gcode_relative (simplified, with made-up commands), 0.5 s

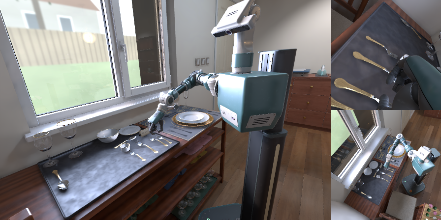R 402 -267 820, 6 4 -100, 81 59 7, 11, tips 17 29 106, 18 65 107, 6 43 75, -10 41 66, -22 39 59. Base. Camera 434 586 1245, -11 -95 -31, -99 13 -7

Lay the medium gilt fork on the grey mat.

G91 G1 X-0.4 Y-0.1 Z-41.4 A0.0 B0.0 C0.0 S10.6
